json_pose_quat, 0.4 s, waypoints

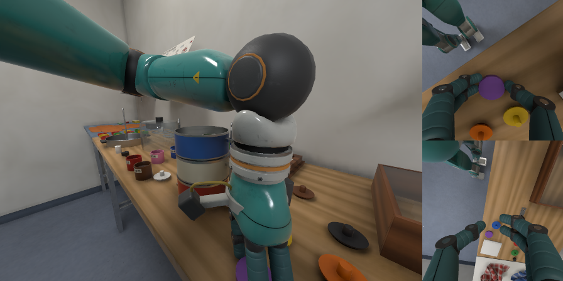R 290 -296 283, -1 0 -100, 97 24 -1, 24, tips 0 -21 145, 12 20 146, -12 20 147. L 305 134 17, 0 1 -100, 58 82 1, 41, tips 0 29 145, 12 -26 146, -12 -32 146. Base. Head 46 14. Camera 173 67 232, 68 70 -25, 72 -70 0
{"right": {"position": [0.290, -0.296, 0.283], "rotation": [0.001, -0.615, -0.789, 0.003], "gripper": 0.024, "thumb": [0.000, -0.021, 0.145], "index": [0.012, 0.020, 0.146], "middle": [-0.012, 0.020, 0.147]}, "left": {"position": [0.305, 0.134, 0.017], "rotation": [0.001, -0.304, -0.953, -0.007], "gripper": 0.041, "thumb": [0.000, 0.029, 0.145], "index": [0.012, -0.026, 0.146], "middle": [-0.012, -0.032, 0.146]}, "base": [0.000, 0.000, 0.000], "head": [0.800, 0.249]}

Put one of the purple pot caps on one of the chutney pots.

{"right": {"index": [0.012, 0.021, 0.147]}, "left": {"position": [0.305, 0.135, 0.033], "rotation": [0.001, -0.302, -0.953, -0.008], "gripper": 0.026, "thumb": [0.000, 0.026, 0.145], "middle": [-0.012, -0.029, 0.146]}, "head": [0.799, 0.249]}
